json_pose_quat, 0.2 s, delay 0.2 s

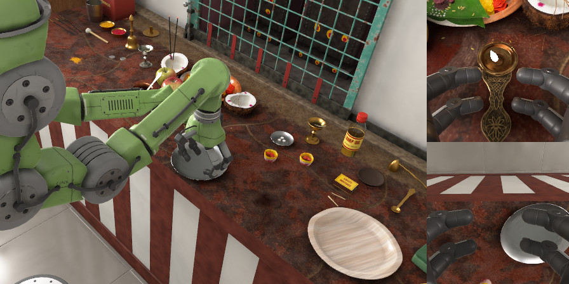R 493 -193 110, 0 0 -100, -2 100 0, 48, tips 18 -32 131, 18 32 131, -18 32 131, -18 -32 131. L 712 43 21, 74 19 -64, 25 -97 0, 33, tips 18 26 130, 18 -23 130, -18 -23 130, -18 23 130. Camera -97 -704 832, 60 49 -64, 69 -72 10
{"right": {"position": [0.493, -0.193, 0.110], "rotation": [0.001, -0.008, 1.000, -0.001], "gripper": 0.048, "thumb": [0.018, -0.032, 0.131], "index": [0.018, 0.032, 0.131], "middle": [-0.018, 0.032, 0.131], "ring": [-0.018, -0.032, 0.131]}, "left": {"position": [0.712, 0.043, 0.021], "rotation": [0.052, -0.899, -0.117, -0.419], "gripper": 0.033, "thumb": [0.018, 0.026, 0.130], "index": [0.018, -0.023, 0.130], "middle": [-0.018, -0.023, 0.130], "ring": [-0.018, 0.023, 0.130]}}

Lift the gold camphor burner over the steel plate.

{"right": {"position": [0.493, -0.192, 0.110]}, "left": {"position": [0.711, 0.043, 0.017], "rotation": [0.052, -0.899, -0.116, -0.419], "thumb": [0.018, 0.025, 0.131], "index": [0.018, -0.024, 0.130], "middle": [-0.018, -0.024, 0.130], "ring": [-0.018, 0.024, 0.130]}}
